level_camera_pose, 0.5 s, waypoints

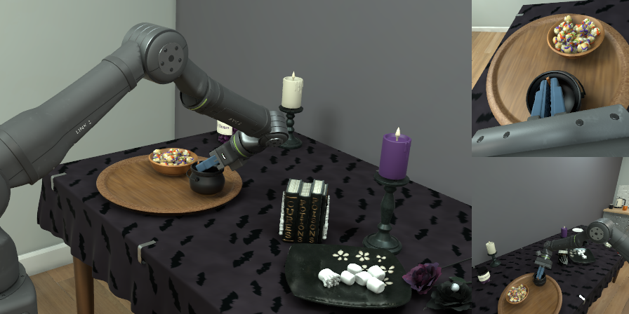R -54 646 1557, -71 60 36, 45 0 89, 5. Camera 1486, 2 37 93, 100 -4 0
R486662639429560536545500589005

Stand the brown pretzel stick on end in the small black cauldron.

R486662639429560536545500589015
